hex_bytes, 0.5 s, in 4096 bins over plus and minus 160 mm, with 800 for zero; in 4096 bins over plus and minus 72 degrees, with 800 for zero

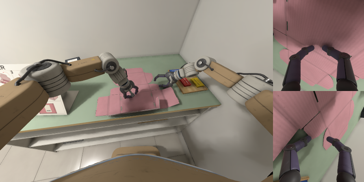R 163 496 482, -60 74 30, -67 -67 33, 43, tips 0 -29 146, 0 31 147. L -24 507 378, 28 94 19, -79 34 -51, 21, tips 0 18 144, 0 -20 146. Base. Head -2 51. Camera 529, 0 78 63, 100 0 0

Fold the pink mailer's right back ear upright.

83E88080C8008008009D98007D67FD8008008008027FC8018008008009C0800800800800800800800800800800800
